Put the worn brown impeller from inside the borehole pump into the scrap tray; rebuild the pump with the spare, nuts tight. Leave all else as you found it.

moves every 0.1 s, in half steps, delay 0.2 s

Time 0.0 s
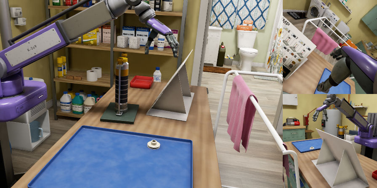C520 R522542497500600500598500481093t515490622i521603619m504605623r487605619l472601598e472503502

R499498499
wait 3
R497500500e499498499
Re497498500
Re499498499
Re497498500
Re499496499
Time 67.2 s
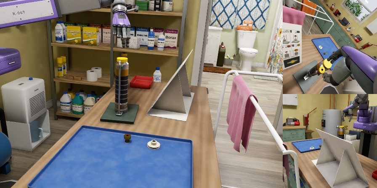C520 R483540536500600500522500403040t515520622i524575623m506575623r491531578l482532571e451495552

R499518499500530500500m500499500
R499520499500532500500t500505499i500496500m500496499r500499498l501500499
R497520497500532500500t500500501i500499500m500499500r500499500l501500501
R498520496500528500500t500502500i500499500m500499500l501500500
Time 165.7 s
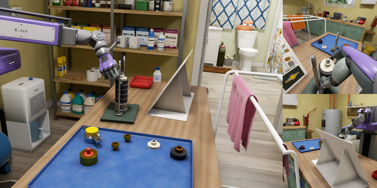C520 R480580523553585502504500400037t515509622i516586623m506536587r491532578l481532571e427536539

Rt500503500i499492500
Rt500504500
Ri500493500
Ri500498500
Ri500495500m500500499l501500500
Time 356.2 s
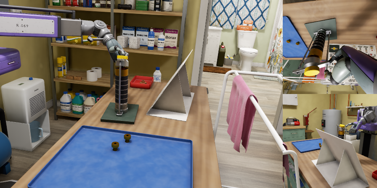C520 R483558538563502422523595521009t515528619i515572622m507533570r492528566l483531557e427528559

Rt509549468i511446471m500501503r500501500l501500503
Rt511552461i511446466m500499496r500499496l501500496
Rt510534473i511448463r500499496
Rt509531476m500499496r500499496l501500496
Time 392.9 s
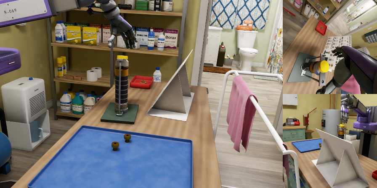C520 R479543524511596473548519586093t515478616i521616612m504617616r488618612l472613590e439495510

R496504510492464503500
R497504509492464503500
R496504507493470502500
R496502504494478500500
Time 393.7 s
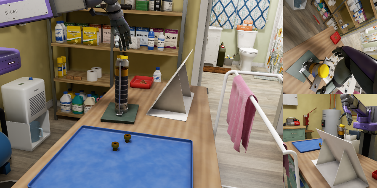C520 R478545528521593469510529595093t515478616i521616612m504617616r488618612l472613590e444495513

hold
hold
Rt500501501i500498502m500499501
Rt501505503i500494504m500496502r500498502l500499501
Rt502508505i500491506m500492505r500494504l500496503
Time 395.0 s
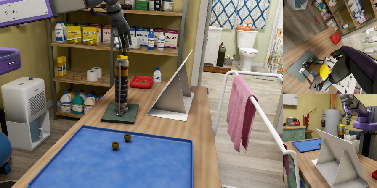C520 R479545528521593469510529595093t516490622i521604619m504605623r488606620l471602598e444495513

R499494499498522493500t500510500i500491503m500490500r500490500l500493504
R501494499500528492500t500509499i500492502m500495500r500491500l500493503
R501494499500530492500t500503500i500498501m500495500r500497500l500498501
R501494499498530490500t500503500i500498501r500497500l500498501
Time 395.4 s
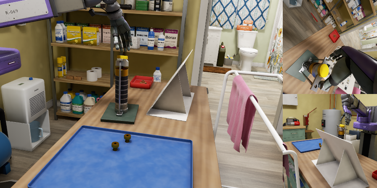C520 R479545528520592467522529593081t515499622i521595622m504595623r488596620l472595602e441495514

R501494499498530490500t500504500i500498500m500498500
R501494499500532489500t501519499i500490501m500496500
R501494499500532489500t500500499i500499500m500499500
R500494500498530490500t500496500
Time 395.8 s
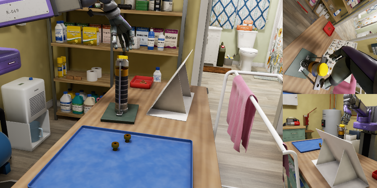C520 R479544527519591462541528587073t515503622i521592622m504592623r488592620l472592603e438495516

R501494499498530490500t499491500
R501494499500530489500
R501496499501530490500
R501496499500532492500
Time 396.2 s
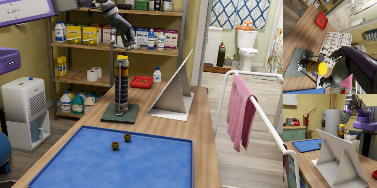C520 R480543527516589457563524574071t515505622i521591622m504591623r488591620l472592603e433496521

R501498499498532490500
R501500499498530490500
R503502497498530490500
R503502497498530490500
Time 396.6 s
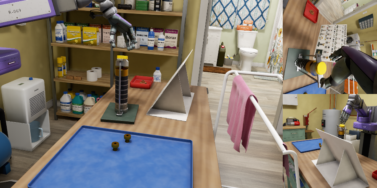C520 R481543527512588454580519557072t515504622i521591622m504591623r488591620l472592603e431497526

R501504499498532490500
R501504499498532490500
R503502500498530490500
R503502500501530490500
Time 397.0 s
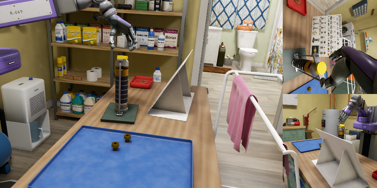C520 R481544527507587452591514538072t515504622i521591622m504591623r488591620l472592603e430499531

R503502497501530490500
R503504497498530490500
R503506497497530492500
R501512496498528493500
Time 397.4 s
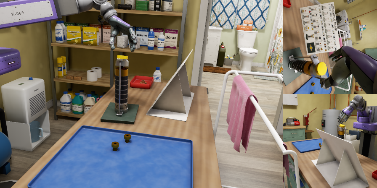C520 R482544527502587451598507517072t515504622i521591622m504591623r488591620l472592603e431502536

R500528492500520494500
R497546486500512497500
R497554483
R497554483
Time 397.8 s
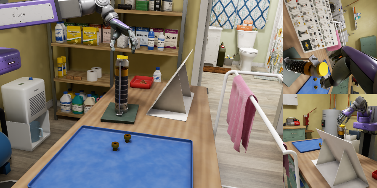C520 R482549526498587450600503500072t515504622i521591622m504591623r488591620l472592603e433507538

R498542487
R497528492
R497514494
hold
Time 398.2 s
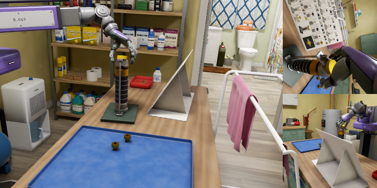C520 R482559523497586450600503499072t515504622i521591622m504591623r488591620l472592603e432515536

hold
hold
R499496499506502497500
R498496496511504497500
R498496496514504497500
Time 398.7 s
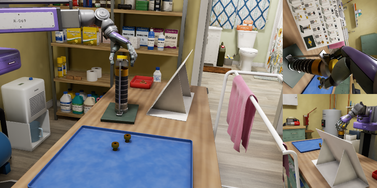C520 R482560523497586450600503499072t515504622i521591622m504591623r488591620l472592603e432515536

R498498496516506498500
R498498496516506498500
R498498496517506497500
R498496496518506498500
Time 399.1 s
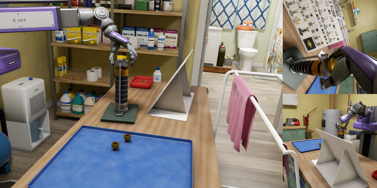C520 R482560523497591459600501495072t515504622i521591622m504591623r488591620l472592603e432514533

R498496496517506500500
R498496496516506498500
R498498496511504497500
R498498496507502498500
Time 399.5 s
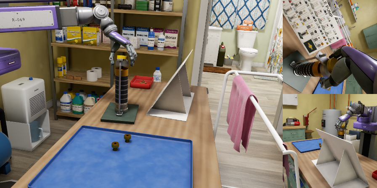C520 R482560523497595470600501491072t515504622i521591622m504591623r488591620l472592603e432513529

hold
R499498499
hold
hold
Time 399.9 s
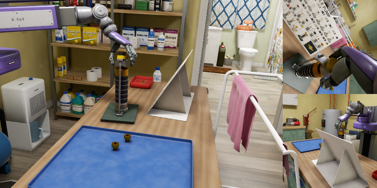C520 R482560523497597474599500490072t515504622i521591622m504591623r488591620l472592603e431512528

Rt500503500i500492501m500497500r500498500l500497501
Rt500507500i500488501m500493500r500495500l501494502
Rt500510500i500486500m500490500r500492500l501492503
Rt500510500i500489500m500489500r500490500l500492502
Rt500508500i500497500m500489500r500490500l500491502
Rt500506500i500495500m500499500r500492500
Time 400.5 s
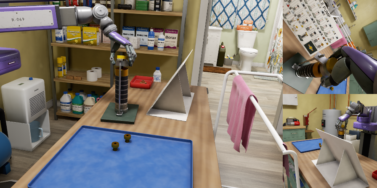C520 R482560523497597474599500490055t515511622i521579623m504583623r488585620l473585606e431512528

Rt502528493i499482497m500495498
Rt505548481i499470493m500488496
R499500499t506552477i499467492m500485496
Rt506552475i499462489m501480495
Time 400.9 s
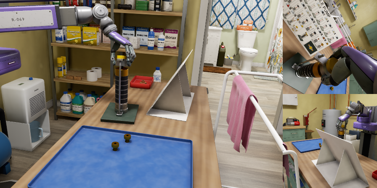C520 R482560523497597474599500490050t515514622i521578623m504579623r488576620l472578607e431512528

Rt506553473r500496500l500496501
Rt505552474r500494500l500494501
Rt504548478i498466491m500481495
Rt503541483i497470493m500484496
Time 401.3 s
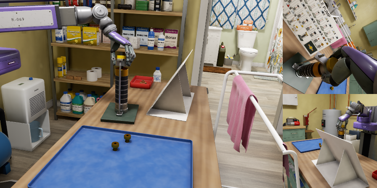C520 R482560523497597474599500490048t516516622i523578623m504579623r488574620l472576608e431512528

Rt502534488i497475495m500487497r500495499
Rt500525493i497480497m501490498r500496499
Rt500521495i499482498m501491499r500497499
Rt500519495i499484498r500498499
Rt500519496i499483498
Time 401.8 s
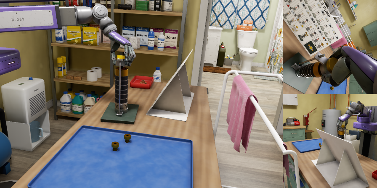C520 R482560523497597474599501490049t515514623i522578623m504579623r487570620l472571608e431512528

Rt501524494i499481497m501490498r501498499
Rt502534489i499475495m501487497r501497499
Rt505550478i498466491m501482495r501495499
Rt506554472i498463489m501481494
R497498497t506556470i498461488m501478494r500494499l500499500
R498498496l500498500
Ri499460487m501477493
hold
